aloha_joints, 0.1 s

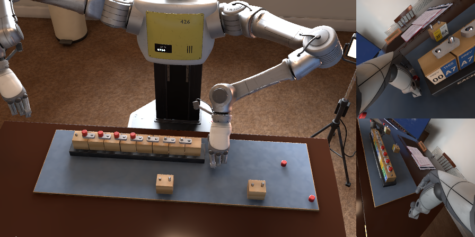R joints 113 103 -106 111 121 -53 -18, 559 -449 181, 0 0 -100, 76 65 0, 16, tips 16 28 123, 17 74 124, 6 47 80, -11 43 71. L joints 95 65 -111 134 35 -64 110, 586 166 13, 5 0 -100, -100 0 -5, 6, tips 17 -35 122, 18 -67 124, 7 -47 80, -11 -43 71. Torso joints 502. Base. Camera 1442 102 1116, -69 -5 -72, -7 100 1
[1.654, 1.132, -1.938, 2.343, 0.616, -1.123, 1.922, 0.06, 0.017, -0.035, 0.122, 0.018, -0.067, 0.124, 0.007, -0.047, 0.080, -0.011, -0.043, 0.071, 1.976, 1.803, -1.846, 1.936, 2.105, -0.928, -0.322, 0.15, 0.016, 0.028, 0.123, 0.017, 0.074, 0.124, 0.006, 0.047, 0.080, -0.011, 0.043, 0.071, 0.502, 0.000, 0.000, 0.000]

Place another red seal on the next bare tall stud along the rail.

[1.657, 1.133, -1.938, 2.346, 0.622, -1.123, 1.918, 0.02, 0.017, -0.038, 0.121, 0.019, -0.062, 0.122, 0.007, -0.047, 0.078, -0.011, -0.043, 0.069, 1.976, 1.803, -1.846, 1.936, 2.106, -0.928, -0.322, 0.15, 0.016, 0.028, 0.122, 0.017, 0.073, 0.123, 0.006, 0.047, 0.080, -0.010, 0.043, 0.071, 0.502, 0.000, 0.000, 0.000]
